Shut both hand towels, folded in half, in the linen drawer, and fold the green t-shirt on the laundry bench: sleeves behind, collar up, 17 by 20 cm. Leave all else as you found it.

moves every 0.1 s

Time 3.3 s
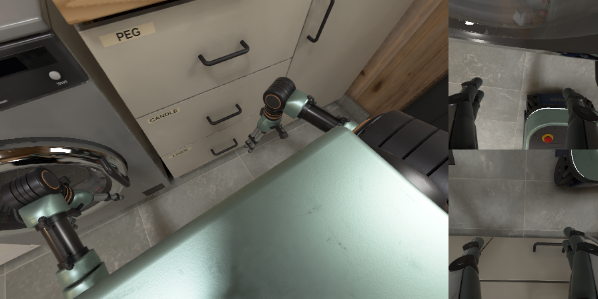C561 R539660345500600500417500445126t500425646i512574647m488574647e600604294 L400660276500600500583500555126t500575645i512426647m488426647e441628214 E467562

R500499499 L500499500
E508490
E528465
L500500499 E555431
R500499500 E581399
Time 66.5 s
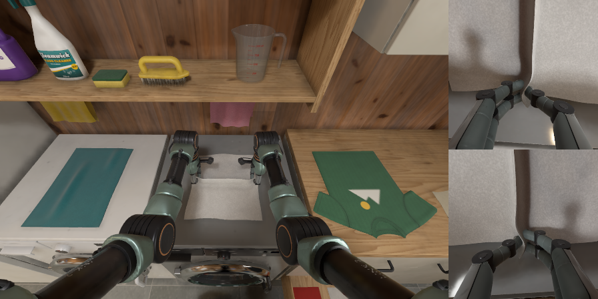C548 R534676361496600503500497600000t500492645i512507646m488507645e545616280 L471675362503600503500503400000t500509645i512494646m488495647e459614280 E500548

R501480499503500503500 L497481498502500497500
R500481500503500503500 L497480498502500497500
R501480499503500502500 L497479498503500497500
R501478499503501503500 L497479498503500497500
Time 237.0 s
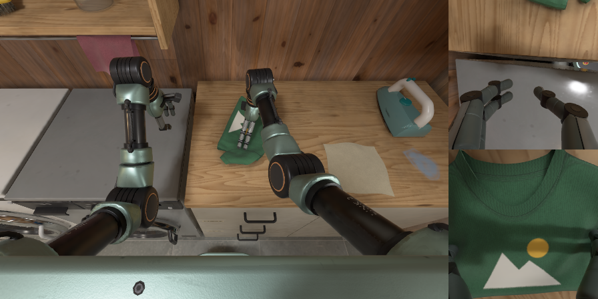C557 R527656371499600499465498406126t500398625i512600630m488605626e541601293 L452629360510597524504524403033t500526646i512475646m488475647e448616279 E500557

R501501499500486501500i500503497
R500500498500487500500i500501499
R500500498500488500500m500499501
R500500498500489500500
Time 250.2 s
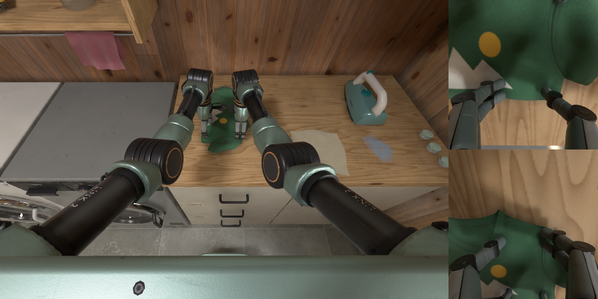C557 R516658374500600500497500400057t500463645i512536647m488537646e537594297 L482659375500600500497500400057t500537645i512464646m488463646e464593298 E500557

hold
R500503499t500505500i500495500m500495500 Lt500495500i500505500m500505500
hold
Rt500505500 Lm500506500
R501502498t500505500i500495500m500495500 L500503498t500495500i500505500m500505500
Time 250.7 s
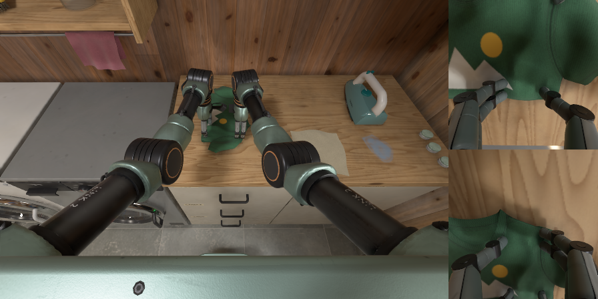C557 R516658374500600500497500400051t500465645i512533647m488534646e537594297 L482659375500600500497500400051t500534646i512467646m488466647e464593298 E500557

Rt500505500i500495500m500495500 Lt500495500i500505500m500505500
Rt500505500i500495500 Lt500495500m500505500
Rt500505500i500495500m500495500 Lt500495500i500505500m500506500
R500503499t500505500i500495500 Lt500495500i500505500
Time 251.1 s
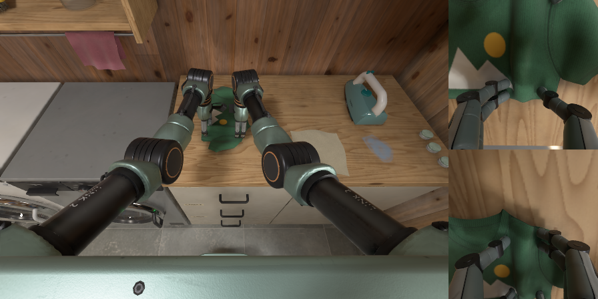C557 R516658374500600500497500400043t500470646i512529646m488530646e537594297 L482659375500600500497500400043t500531646i512471646m488470647e464592298 E500557

Rt500505500i500495500m500496500 L499502498t500495500m500506500
Rt500505500i500495500m500496500 Lt500495500i500505500m500506500
R501503498t500505500i500495500m500496500 Lt500495500i500504500
Rt500505500i500495500m500496500 L500503498t500495500i500504500m500506500
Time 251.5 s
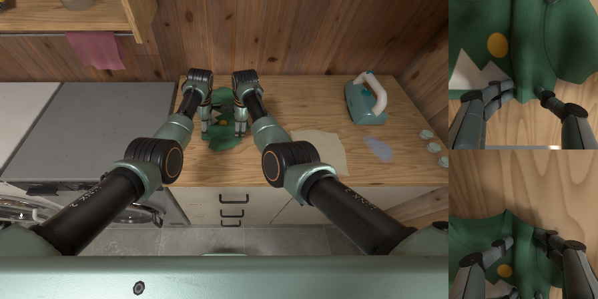C557 R516658374500600500497500400032t500475646i512524646m488526646e537594297 L482659375500600500497500400032t500525646i512476646m488476647e464592298 E500557

Rt500505500i500495500m500496500 Lt500495500i500504500m500506500
Rt500505500i500496500m500496500 Lt500495500i500504500
Rt500505500i500496500m500496500 L499502498t500495500i500504501m500505500
Rt500505500i500496501m500496501 Lt500495500i500504501m500505500
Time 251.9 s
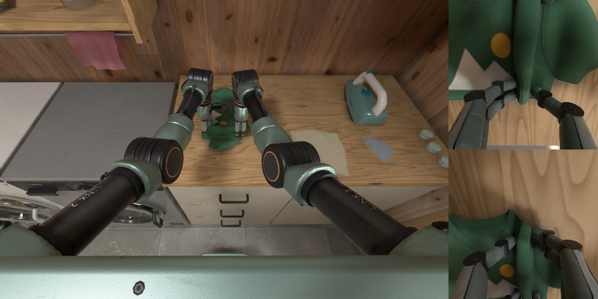C557 R516658374500600500497500400023t500480646i512519646m488522646e537594297 L482658375500600500497500400022t500520645i512481646m488481647e464592298 E500557

Rt500505500i500496501 L499503498t500495500i500504500m500505500
Rt500505500i500495500m500496500 Lt500495500i500506500m500506500
Rt500505500i500494500m500495500 Lt500495500m500506500
R500503498t500506500i500494500m500495500 Lt500495500i500505500m500506500
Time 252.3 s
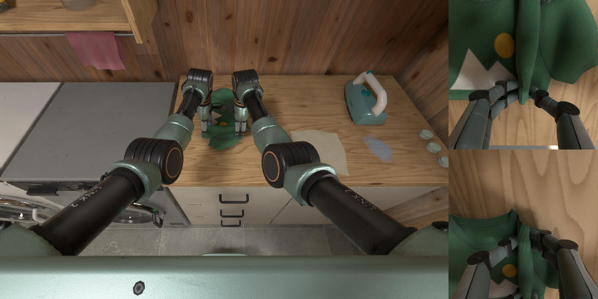C557 R516658374500600500497500400016t500484646i512516647m488519647e537594297 L482658375500600500497500400014t500516646i512485647m488485647e464593298 E500557

Rt500506500i500494500m500495500 Lt500495500i500505500m500506500
Rt500506500i500494500m500495500 Lt500494500i500506500m500506500
Rt500502499i500494499m500495500 Lt500499499m500507499
R501503498i500493499m500495500 L500503498i500506499m500508499
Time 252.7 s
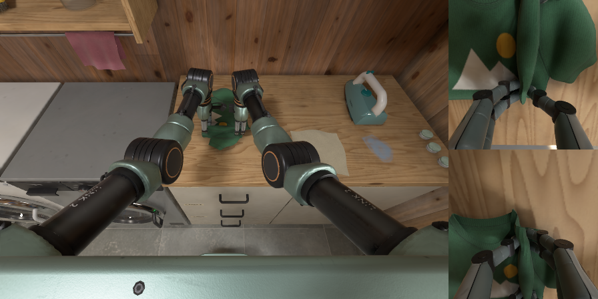C557 R516658374500600501497501400008t500488647i512512648m488515647e537594297 L482658375500600500497500400007t500513647i512488647m488489648e464592298 E500557

Ri500492499m500494500 Li500507499m500503499
Ri500498499m500494499 Li500507499
Rt500502499m500493499 Lt500499500
R501503498m500493499 Lt500498499i500503499m500503499
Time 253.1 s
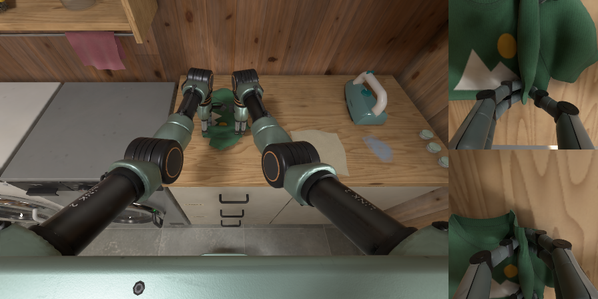C557 R516658374500600500497500400006t500487646i512510647m488511647e537594297 L482658375500600500497500400007t500515646i512492648m488491647e464592298 E500557

R501502498t500502499 Lt500486494i500511495m500512495
Rt500508497i500494497m500494497 Lt500474486i500521489m500522489
Rt500520490i500484493m500485492 Lt500466479i500527484m500528484
R501503498t500531482i500475487m500477487 Lm500526485
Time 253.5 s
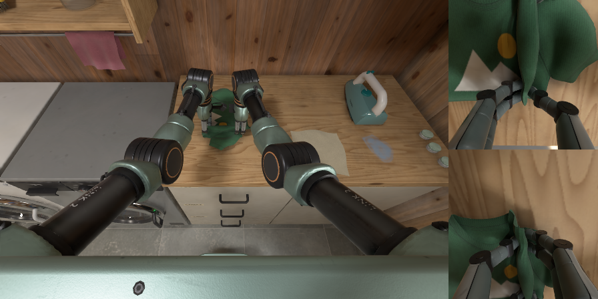C557 R516658374500600500497500400004t500488645i512509646m488509647e537594297 L482658375500600500497500400003t500514645i512493647m488494646e464592298 E500557

Rt500533479i500473485m500474485
Ri500474486m500475486
Lt500468480
L499503498
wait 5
R501498501 L499498500501500500500
R501493503501500500500 L499493503
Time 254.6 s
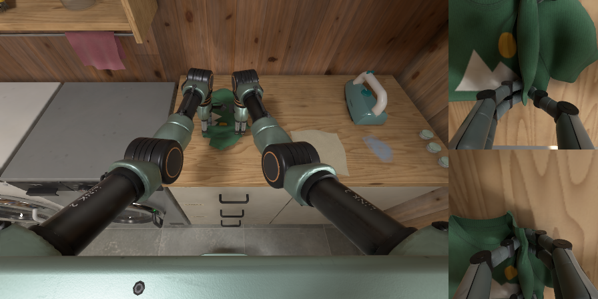C557 R516658374500600500497500400002t500489645i512508646m488508646e537594297 L482658375500600501497501400003t500514645i512494646m488494646e464593298 E500557

R501489506503500501500t500531480 L500489505502500499500
R501486506503500501500 L500486507503500499500
R501485507503501501500 L500485506503500499500
R501483509503501502500 L500483508504500498500
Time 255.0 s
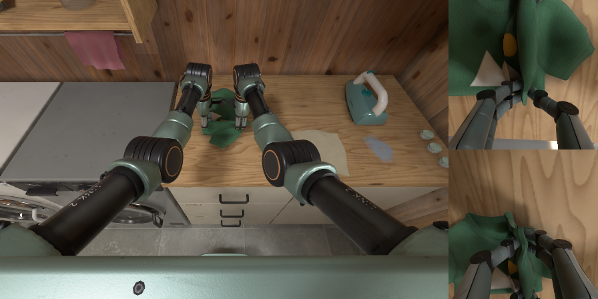C557 R517653377498600504497504400002t500489645i512508646m488508646e537593297 L482654378502600504497504400003t500514645i512494646m488494646e464591298 E500557

R501484510504500502500 L500483509504500498500
R501483511505500501500 L500483511505500499500
R500483511506500500500 L500483512505500499500
R500483512506500500500 L500483512506500499500
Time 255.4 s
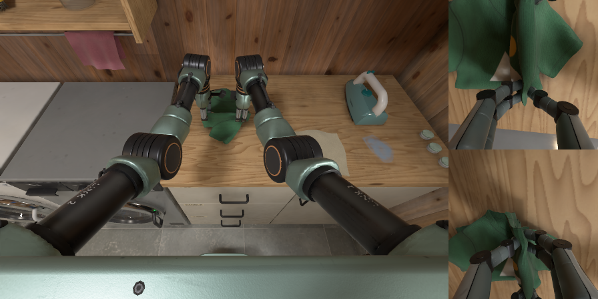C557 R517647382497599510496510401002t500489645i512508646m488508646e537591298 L482647383504599510497510401003t500513645i512494646m488494646e464590299 E500557

R501483513506500501500 L500482512506500500500
R501483513506501501500 L500483512506500500500
R501483513506501501500 L501483514506500499500
R501483513506500501500 L500483514506499499500
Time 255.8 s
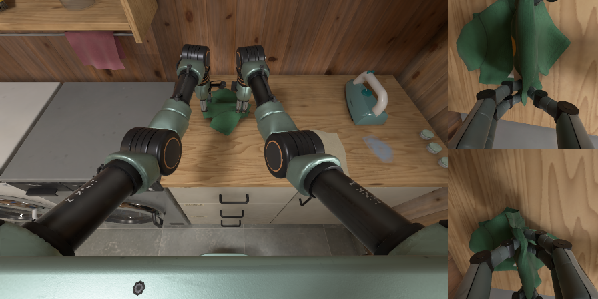C557 R517641388496598517495517402002t500489645i512508646m488508646e538588300 L482641389504598517497518402003t500513645i512493646m488494646e463587300 E500557

R501484514506500501500 L500484513506499499500
R501484514507500500500 L500484513506500500500
R501484512506500500500 L500484513506500500500
R500484512506500501500 L500484512506500499500
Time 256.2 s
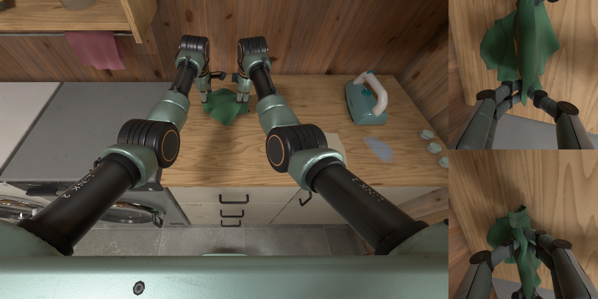C557 R517634395495596526495526404002t500489645i512508646m488508646e538585302 L483634396504596527498527404002t500513645i512493647m488494646e463583302 E500557

R501485512506501501500 L500486511506500499500
R501487511506501501500 L500487511506500499500
R501487510505500500500 L500487510505499500500
R501488509505500500500 L500487509505499500500
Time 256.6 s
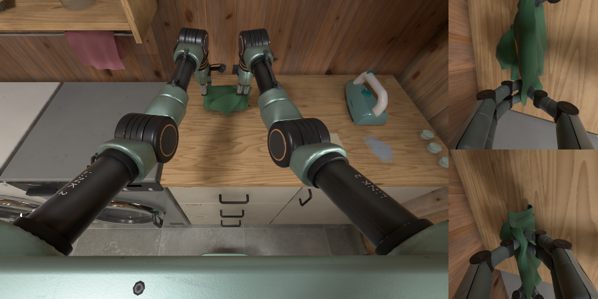C557 R517629401494594534495533406002t500489645i512508646m488508646e539582303 L483629402505594534499534406002t500513644i512493647m488494646e463580304 E500557

R501489508505500501500 L500489508505500500500
R501490507504500501500 L500490507504500499500
R501493504 L500493503
R500497500501501500500 L500496500501500500500
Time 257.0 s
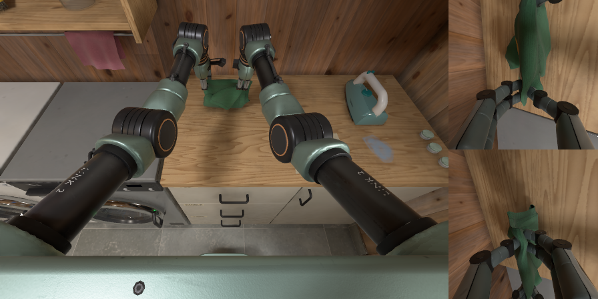C557 R517625404493592538494538408002t500489645i512508646m488508646e539580304 L483625405506592538499538408002t500513644i512493647m488494646e462577305 E500557

R500499498
R500499497501500500500 Lt500469481
hold
hold
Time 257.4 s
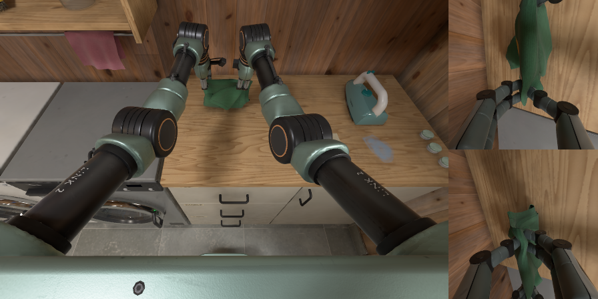C557 R517625404494592539494538408002t500489645i512508646m488508646e539581304 L483625406505592539499539408002t500513644i512493647m488494646e463577305 E500557

hold
hold
L499499497
L499499496
R500498497
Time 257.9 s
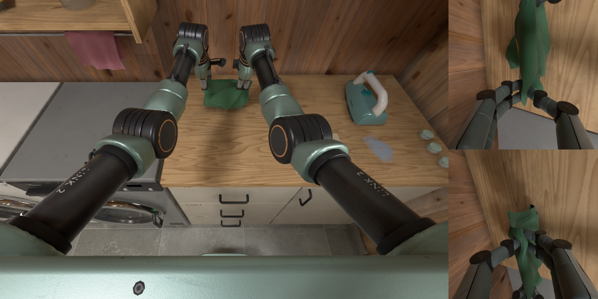C557 R517625404494592539494538408002t500489645i512508646m488508646e539581304 L483625405506592539499539408002t500513644i512493647m488493646e463578304 E500557

hold
hold
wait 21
R500502497499500500500 L500502497
R500505496 L500505495499500500500
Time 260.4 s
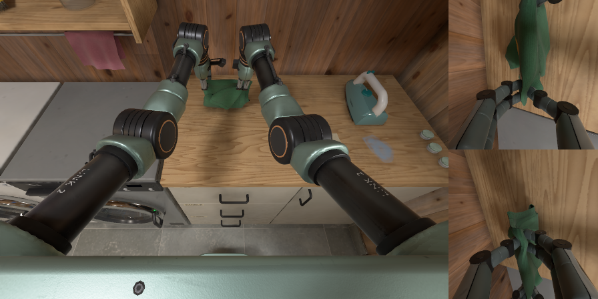C557 R517626404494592538494538408002t500489645i512508646m488508646e539581304 L483626405505592539499539408002t500513644i512493647m488493646e463579304 E500557

R501507495499500500500 L500507494
R501507494 L499507494499500499500
R500507494499500500500 L499507494499500499500
R500507493 L499507494498500500500
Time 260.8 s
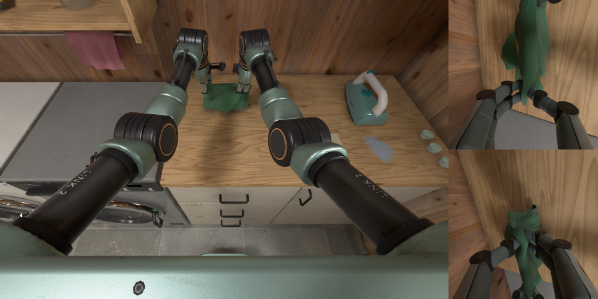C557 R517629403494593537494537407002t500489645i512508646m488508646e539583303 L483629404506593537499537407002t500513644i512493647m488493646e462581304 E500557

R500507492498500500500 L500507492498500500500
R500507491497500500500 L500507491497500500500
R500505491497499500500 L500506490497501500500
R500506490496499500500 L499506490496501501500
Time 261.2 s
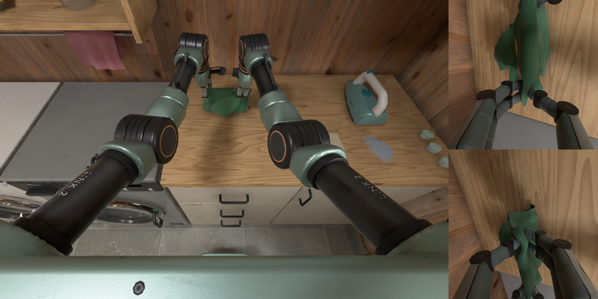C557 R517632400494594533494533406002t500489645i512508646m488508646e539584302 L483632401506594533499533406002t500513644i512493647m488493646e463582303 E500557

R500506489496500499500 L499507488496500501500
R500506488496500499500 L499506488496500501500
R500507487496500499500 L500506487496500500500
R500507487496500500500 L500506487496500500500
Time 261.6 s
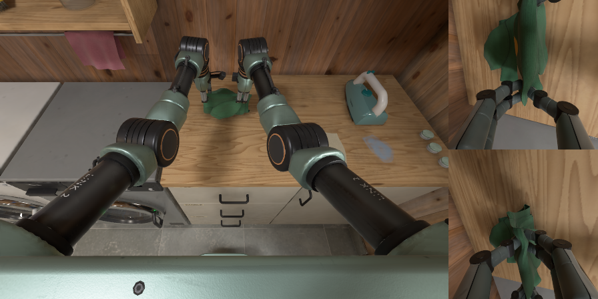C557 R517636396495596527495527404002t500489645i512508646m488508646e539586302 L483636397506596528498528404002t500513644i512493647m488493646e463583302 E500557

R500507487496500500500 L499507487496500501500
R499508488496499500500 L499508488496501501500
R499508489496499499500 L499509488496501500500
R500509489496500500500 L499509488496500500500
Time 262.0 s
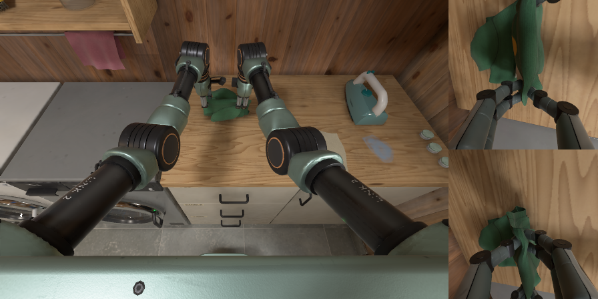C557 R517639392495597522496522403002t500489645i512508646m488508646e538587301 L483639393505597523498523403002t500513644i512493647m488494646e463586301 E500557

R500509489497500500500 L499509489496500500500
R500509489497500500500 L499508489496500500500
R499509489496500500500 L499509489496500500500
R499509488496500500500 L499509488496500500500
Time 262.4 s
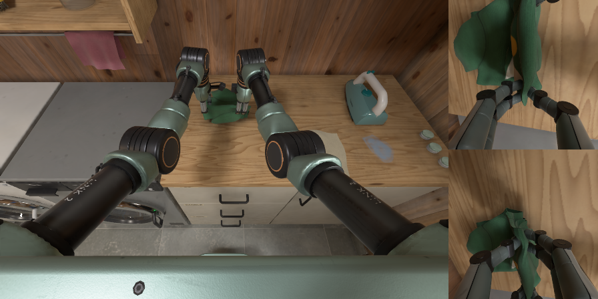C557 R517643388495598517496517402002t500489645i512508646m488508646e538589300 L482643389505598517498517402002t500513644i512493647m488494646e463587300 E500557

R500509488497500500500 L499509488497501500500
R500509489497500500500 L499509489497501500500
R500509489497500500500 L500509489497500500500
R500508489497500500500 L500509488497500500500
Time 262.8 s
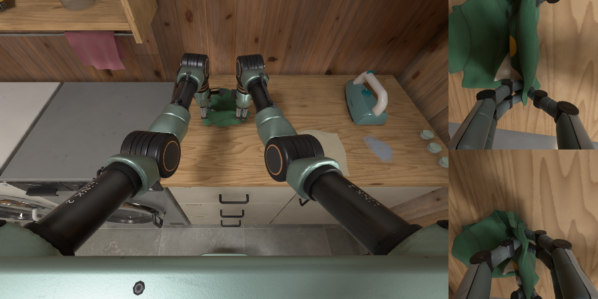C557 R517648383495599512496512401002t500489645i512508646m488508646e538591298 L482648385505599512497512401002t500513644i512493647m488494646e463590299 E500557

R500508488497500500500 L500508488497500500500
R500507488497500500500 L499507489497500500500
R500506488497499501500 L499506488497500499500
R500506489497499501500 L499506487497500499500
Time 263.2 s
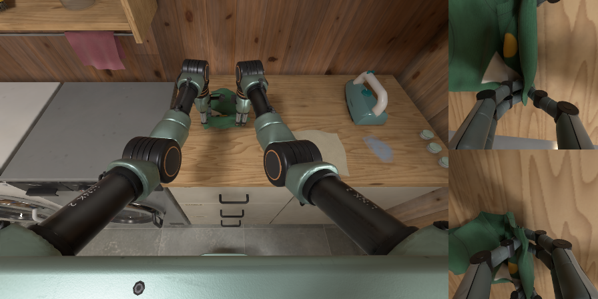C557 R516651380495600508496508400002t500489645i512508646m488508646e538594297 L482651381505600508497509400002t500513644i512493646m488494646e463593297 E500557

R501505488497500502500 L499505487497500498500
R501503488497500502500 L500504488497501497500
R501503487497500503500 L500503488497501497500
R500503488497500503500 L500502488497500497500
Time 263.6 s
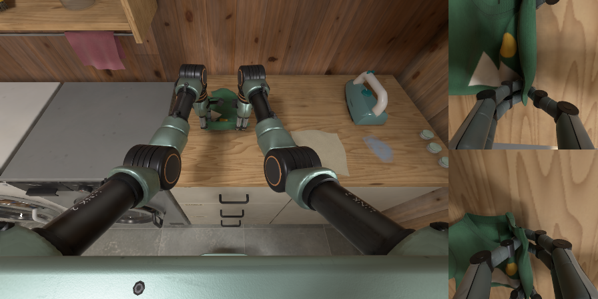C557 R516654375491600503497503400002t500489644i512508646m488508646e538597294 L482654376509600504497504400002t500513644i512493646m488494646e462596295 E500557

R501502489498500503500 L499502488498500497500
R501501489499500503500 L499501489498500497500
R501501489499500504500 L500501488498500497500
R501501489499500504500 L500500489499500497500
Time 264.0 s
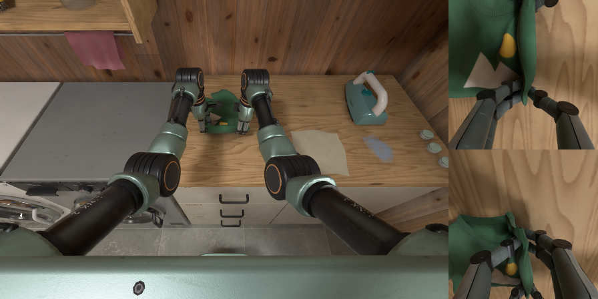C557 R517655371487599501496500400002t500489644i512508646m488508646e539601291 L482655372513599501497502400002t500513645i512494646m488494646e462600292 E500557

R502500490499500503500 L500501490499501497500
R501500491499500502500 L500500492499501497500
R501499494 L500500494
R500499497500500501500 L500499497500500499500
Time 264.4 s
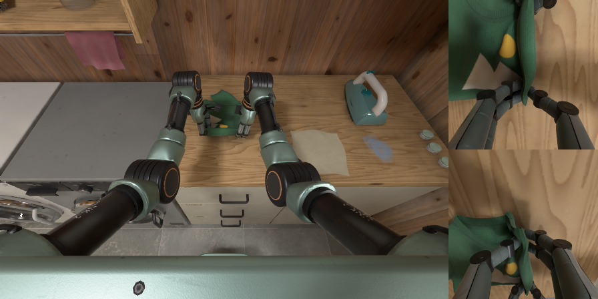C557 R517655367483599499497499400002t500489644i512508646m488508646e540604289 L482655369517598500496501400002t500513645i512494646m488494646e461603290 E500557

hold
hold
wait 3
R500499500 L500499499
hold
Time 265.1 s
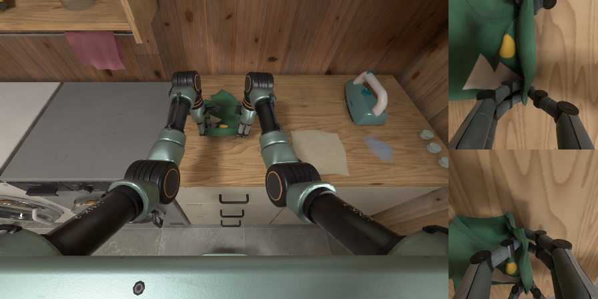C557 R517655368483599499497499400002t500489644i512508646m488508646e540604289 L483655369518598500496501400002t500513645i512494646m488494646e461603290 E500557

hold
hold
L500499499
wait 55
R501498498t500530481i500475486m500476487 L500499498t500469482i500525486m500524487
R501497497500500501500t500519489i500486492m500487492 L499498497500500499500t500480489i500513492m500513493
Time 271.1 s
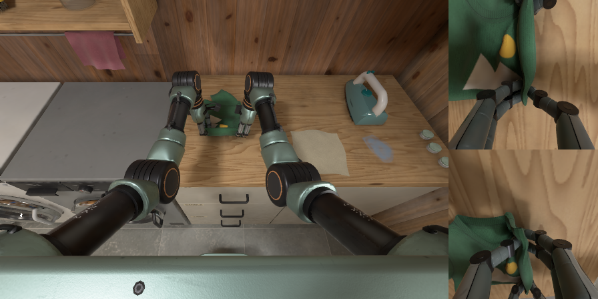C557 R517655368483599499497499400002t500489644i512508646m488508646e540604289 L483655369518598500496501400002t500513645i512494646m488494646e461603290 E500557

R501497496500500502500t500497499i500506499m500506499 L499497496500500498500t500501498i500493498m500492499
R501497496501500502500t500483501i500518500m500518500 L499497496500499498500t500514501i500480500m500479501
R501497496501500502500t500480502i500520501m500519501 L499496496500499498500t500517502i500478501m500478501
R500497495500500503500t500481501i500518501m500517501 L499496496500500498500t500517502i500481501m500481501
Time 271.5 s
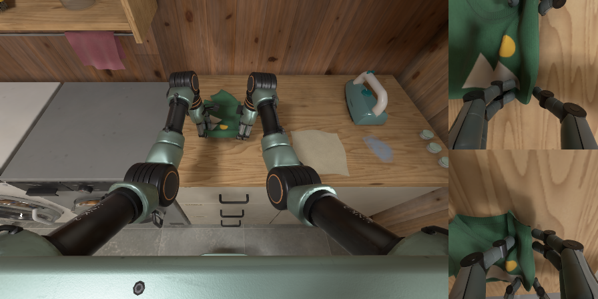C557 R517654367480598500497500400033t500474645i512524647m488524646e541606288 L482654368521598500497501400033t500526646i512476646m488476647e461605289 E500557

R500497496t500493500i500508500m500507500 L499496497500500498500t500507500i500492500m500492500
R500497497500500502500t500499500i500502500 L500498497500500498500t500501500i500499500m500499500
Rt500502500i500499500m500499500
L500499498
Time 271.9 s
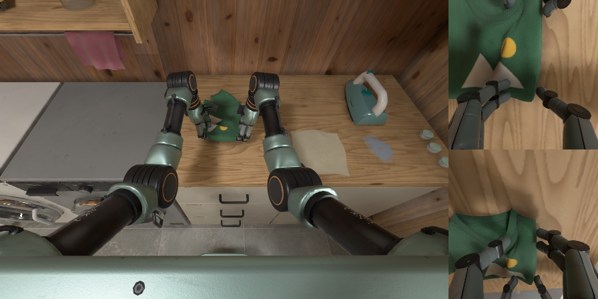C557 R517653366477597500497499400041t500470645i512529647m488529646e541607287 L482654367523597500497501400041t500530646i512471646m488472647e460606288 E500557

R500499498i500499500
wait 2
R502493499 L498493499
R503487499500501500500 L496486499501500500500
R505483499500502500500 L494482500
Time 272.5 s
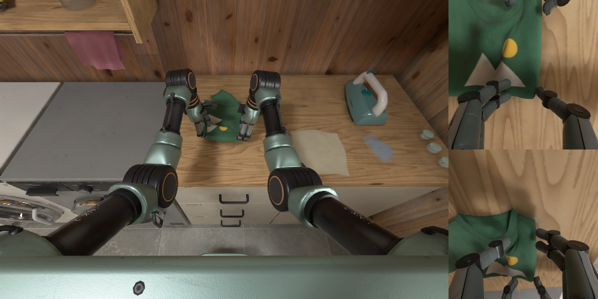C557 R518651366477597500496499400040t500471645i512528647m488528646e541607287 L481651367523597501497501400040t500529646i512472646m488472647e460606288 E500557

R506482499500502501500 L494483499501500499500
R508483500500502501500 L492483500
R510485501501502500500 L491485500501500499500
R511488502501503499500 L489486500502500501500
